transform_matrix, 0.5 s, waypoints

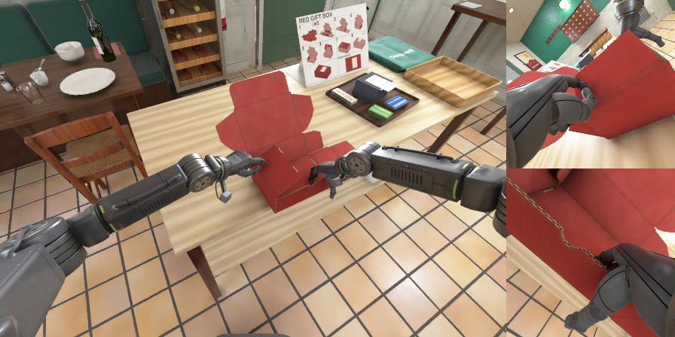R 562 -218 802, -15 -2 -99, 84 52 -14, 81, tips 14 -6 103, 18 88 105, 3 89 105, -11 90 102, -23 87 86. L 563 8 869, 26 -29 -92, -62 69 -39, 0, tips 28 -65 80, 23 -91 102, 4 -34 54, -9 -32 50, -18 -32 46. Base. Head 0 50. Camera 128 1 1418, 64 0 -77, 0 -100 0
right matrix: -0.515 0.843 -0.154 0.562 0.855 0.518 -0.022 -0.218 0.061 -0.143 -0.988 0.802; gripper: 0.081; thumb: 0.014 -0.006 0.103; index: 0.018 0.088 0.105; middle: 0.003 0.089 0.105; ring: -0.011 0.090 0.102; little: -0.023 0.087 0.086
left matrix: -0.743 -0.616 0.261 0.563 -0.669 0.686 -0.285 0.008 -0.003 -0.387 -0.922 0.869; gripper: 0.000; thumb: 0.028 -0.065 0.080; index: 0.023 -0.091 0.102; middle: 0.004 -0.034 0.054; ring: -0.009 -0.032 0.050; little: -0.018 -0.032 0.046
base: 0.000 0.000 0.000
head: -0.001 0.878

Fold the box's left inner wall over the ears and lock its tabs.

right matrix: -0.514 0.838 -0.183 0.558 0.855 0.517 -0.031 -0.219 0.069 -0.173 -0.983 0.795; gripper: 0.067; thumb: 0.013 -0.007 0.103; index: 0.018 0.089 0.105; middle: 0.004 0.079 0.107; little: -0.023 0.088 0.086
left matrix: -0.743 -0.619 0.254 0.563 -0.669 0.690 -0.276 0.007 -0.005 -0.375 -0.927 0.866; index: 0.025 -0.086 0.104; little: -0.018 -0.031 0.046
